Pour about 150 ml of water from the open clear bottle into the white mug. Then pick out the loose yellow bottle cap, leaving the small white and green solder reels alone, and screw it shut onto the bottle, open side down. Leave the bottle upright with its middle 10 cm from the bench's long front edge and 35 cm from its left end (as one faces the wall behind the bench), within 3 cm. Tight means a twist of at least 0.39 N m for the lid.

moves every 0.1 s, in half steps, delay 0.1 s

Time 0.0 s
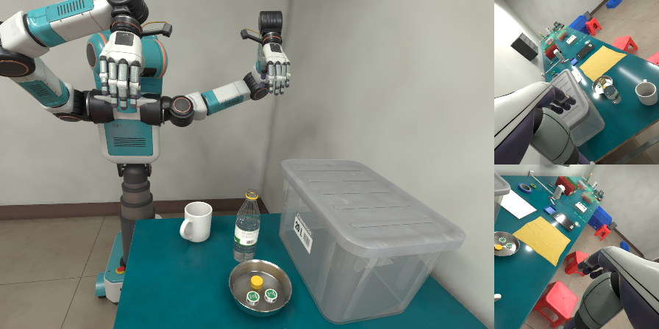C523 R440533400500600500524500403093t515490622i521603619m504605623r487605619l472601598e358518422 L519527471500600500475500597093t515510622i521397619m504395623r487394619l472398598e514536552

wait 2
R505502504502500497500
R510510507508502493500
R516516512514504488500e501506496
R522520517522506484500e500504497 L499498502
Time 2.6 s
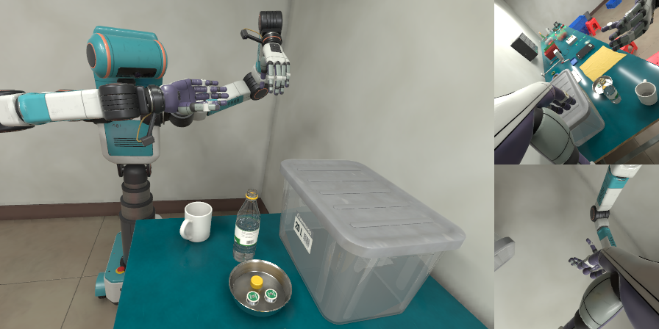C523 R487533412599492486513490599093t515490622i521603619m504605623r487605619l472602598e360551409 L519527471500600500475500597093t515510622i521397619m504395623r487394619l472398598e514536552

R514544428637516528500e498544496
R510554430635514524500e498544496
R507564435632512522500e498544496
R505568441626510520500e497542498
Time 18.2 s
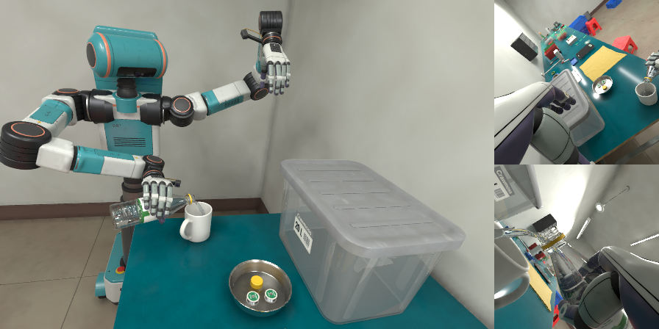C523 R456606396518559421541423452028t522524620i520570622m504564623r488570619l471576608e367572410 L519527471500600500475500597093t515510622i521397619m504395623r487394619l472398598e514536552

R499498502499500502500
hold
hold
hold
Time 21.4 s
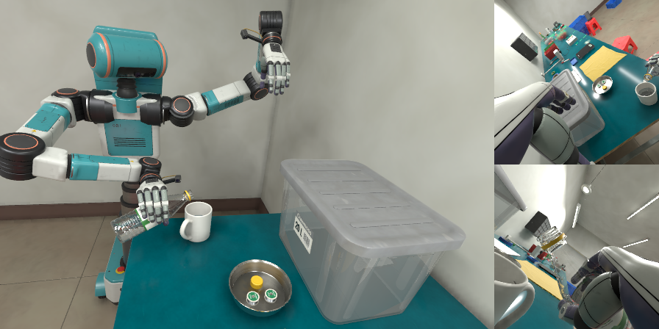C523 R457609397535564432520424439028t522524620i520570622m504564623r488570619l471576607e362580410 L519527471500600500475500597093t515510622i521397619m504395623r487394619l472398598e514536552

R500498500500500500500
hold
R499498502
hold
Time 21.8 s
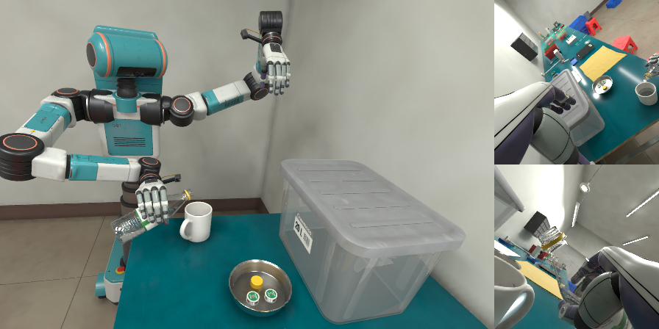C523 R457609397536564432519424438028t522524620i520570622m504564623r488570619l471576607e362581410 L519527471500600500475500597093t515510622i521397619m504395623r487394619l472398598e514536552

hold
hold
hold
hold
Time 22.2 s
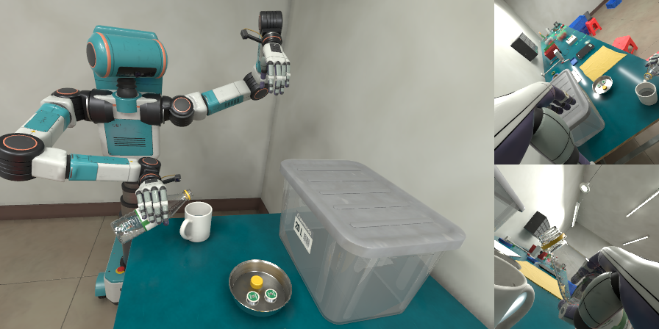C523 R457609397536564432519424438028t522524620i520570622m504564623r488570619l471576607e362581410 L519527471500600500475500597093t515510622i521397619m504395623r487394619l472398598e514536552

hold
hold
hold
hold
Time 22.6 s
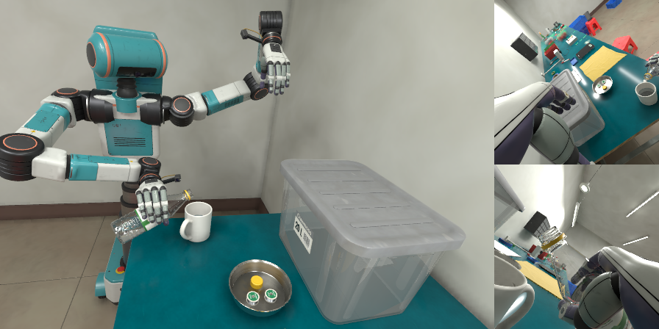C523 R457609397536564432519424438028t522524620i520570622m504564623r488570619l471576607e362581410 L519527471500600500475500597093t515510622i521397619m504395623r487394619l472398598e514536552

hold
hold
hold
hold
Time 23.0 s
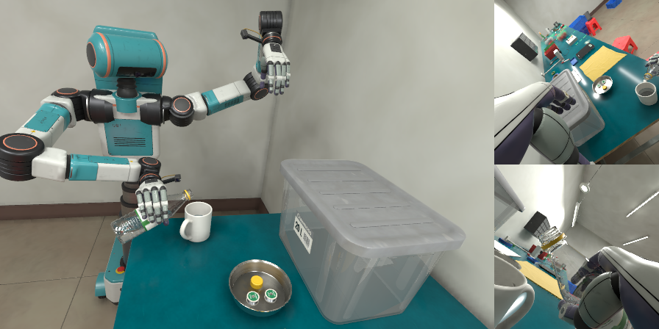C523 R457609397536564432519424438028t522524620i520570622m504564623r488570619l471576607e362581410 L519527471500600500475500597093t515510622i521397619m504395623r487394619l472398598e514536552

hold
hold
hold
hold
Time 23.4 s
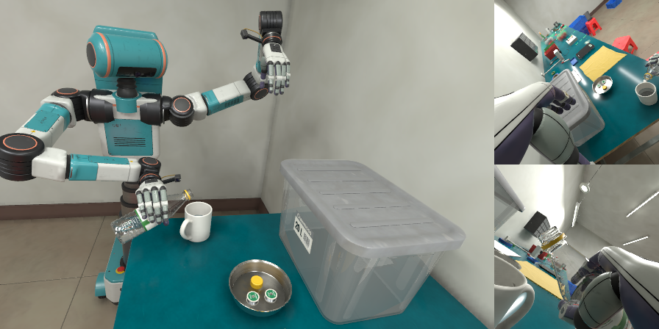C523 R457609397536564432519424438028t522524620i520570622m504564623r488570619l471576607e362581410 L519527471500600500475500597093t515510622i521397619m504395623r487394619l472398598e514536552

hold
hold
hold
hold
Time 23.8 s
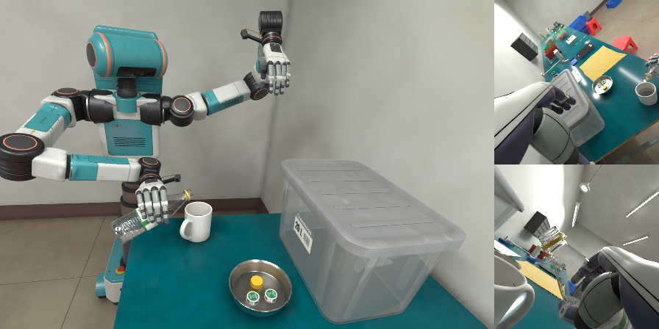C523 R457609397536564432519424438028t522524620i520570622m504564623r488570619l471576607e362581410 L519527471500600500475500597093t515510622i521397619m504395623r487394619l472398598e514536552

Li501500500r500505502l500501500
Lm501500500r500526502l501514506
Li502500500m502500500r501558488l504542504
Lr503565465l508561486
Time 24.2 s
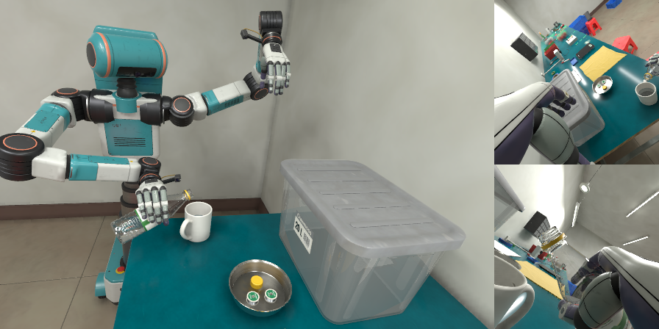C523 R457609397536564432519424438028t522524620i520570622m504564623r488570619l471576607e362581410 L519527471500600500475500597093t515510622i522397619m504395623r487409623l472406602e514536552

Lr504548458l509554469
Lr503520471
Lr501505486l503509481
Lr500501495l501501494
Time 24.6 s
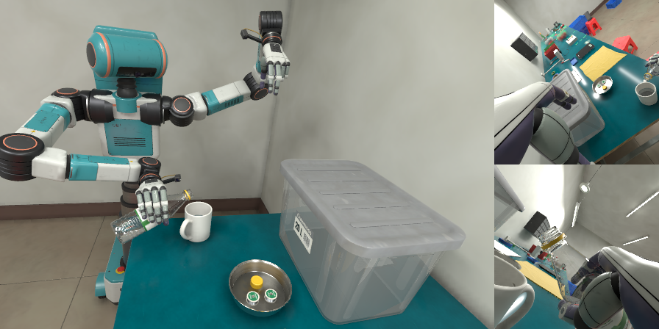C523 R457609397536564432519424438028t522524620i520570622m504564623r488570619l471576607e362581410 L519527471500600500475500597093t515510622i523397619m506395623r491468583l480467576e514536552

R501492498504500495500 L492514497t500499500r500501496l501501496
R503480492511498486500 L476544489t500493501i500503501m500504500r500501497l502501497
R505472484518496479500 L466568479t500499500i500501500m500501500l501501498
R507472478522496474500e474502495 L461578468t500497500i500503501m500504500r500500499l501500500e521554488
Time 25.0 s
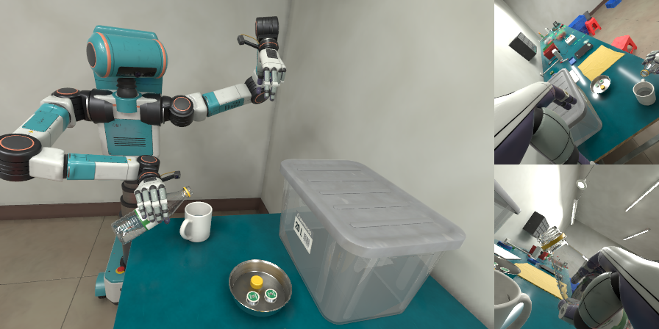C523 R458607396541565436514426434028t522524620i520570622m504564623r488570619l471576607e360581410 L516533469500600500475500597093t515507622i523398619m506397623r491469579l482468571e515540552

R509476474520496473500e477504498 L466582459t500492501i500503501m500504501r500500498l501500499e514540491
R512478474518496473500e478508499 L472580451t500501500i501499500m500501500r500500499l501500501
R512480471519496474500e483510500 L477576445t500499500i500501501m500503500
R512484471519496474500e484512501 L483574437t500499499i500502500m500503499
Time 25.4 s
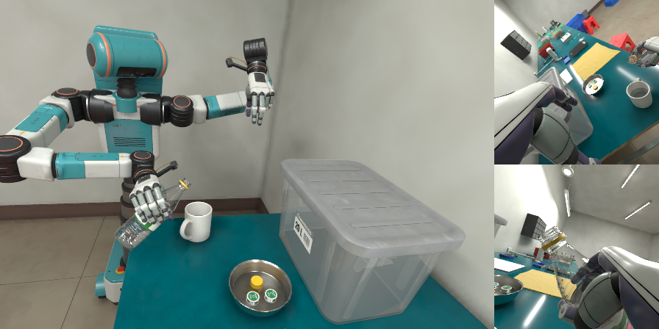C523 R461602390556564448502436423028t522524620i520570622m504564623r488570619l471576607e355582409 L509551459500600500475500597089t515504623i524399620m506400623r491469578l482468570e519549549

R513486470519496474500e486512502 L487570430t500498500i500506502
R513488470519496474500e488514503 L493566427500498500500t500497500i500503501m500505500
R514492468519496474500e490516503 L497562428498492499500t500496499i500504501m500506500
R514494468520496473500e492516504 L501554433498482499500t500497499
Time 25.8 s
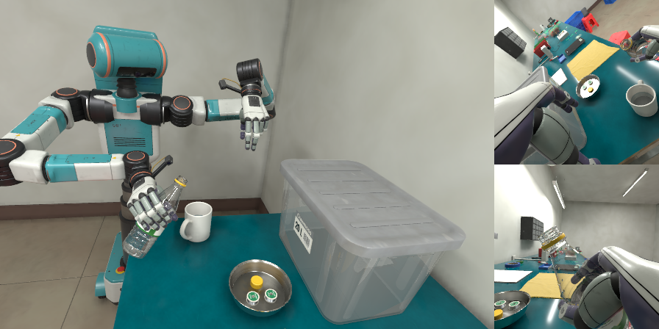C523 R464599384570559459493449414028t522524620i520570622m504564623r488570619l471576607e352585410 L507566444500600501474499597083t515502623i524403621m506404623r491469578l482468571e524556538

R513494470520496473500e495518504 L501544438500474500500t500497500i500503501m500505500
R513496470519496474500e496520505 L502536444500468500500t500496500i500502501e502562408
R514500468521496476500e500520507 L504536445498466499500i500505501m500504500
R513502470519498474500e501522508 L505532446498464499500t500496500i500504501
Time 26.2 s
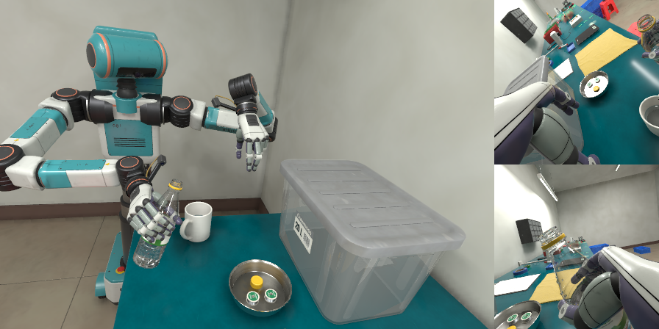C523 R468598377582549470487465407028t522524620i520570622m504564623r488570619l471577607e351590411 L508576430500600500455499589074t515497622i523407622m506410623r491469578l482468571e527572517

R514510471519498474500e504526508 L505534446500464500500t500497500i500504501m501504500
R513520472519496474500e504532511 L507534445501466498500t500497500i500505500e489516439
R510522477518496476500e503532512 L508532446500466497500t500497500m500503500e490502447
R508526483514498481500e505532514 L510528447498464499500t500497500i500504500m500502500e489498449
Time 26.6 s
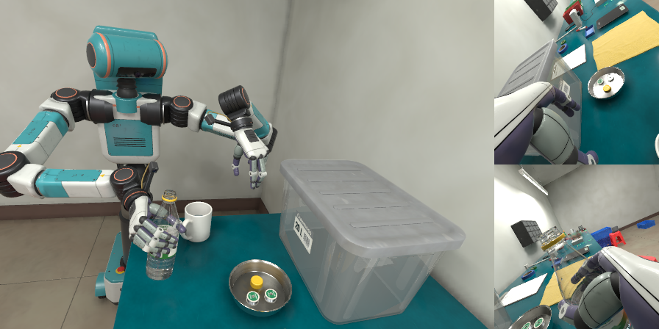C523 R472601371591536479485483403028t522524620i520570622m504564623r488570619l471577607e351595413 L509584418500600501433499574065t515493622i523413623m507414623r491469578l482468571e524578501

R506530489510498487500e506526512 L509532444500464500500t500497500i500504500m500503500e488500446
R504524495e504518508 L511532446498466499500t500497500e484498445
R501514498t499522493i500491498m500492497r500498500l501498500e502510504 L511530446498466499500t500497500i500504500m500504500e479504444
R500506500500502500500t500502500i500499500m500499500r500499500l500499500e502504501 L511528446498466499500t500496500i500502500e474508438
